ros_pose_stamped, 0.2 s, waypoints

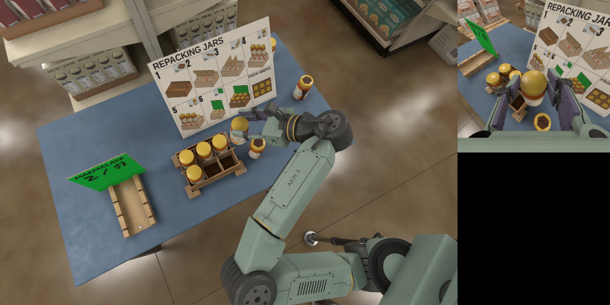R 719 -60 242, 79 21 -58, 26 -97 0, 50. Base. Camera 563 184 823, 21 -25 -94, -76 -65 0
pose: {position: {x: 0.7190, y: -0.0598, z: 0.2420}, orientation: {x: -0.881, y: -0.115, z: -0.456, w: 0.059}}
gripper: {position: 0.0501}
base: {forward: 0.0000, left: 0.0000, turn_left: 0.000}

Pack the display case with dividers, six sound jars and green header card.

pose: {position: {x: 0.7269, y: -0.0032, z: 0.2410}, orientation: {x: -0.876, y: -0.143, z: -0.455, w: 0.075}}
gripper: {position: 0.0401}
base: {forward: -0.0001, left: 0.0000, turn_left: 0.000}
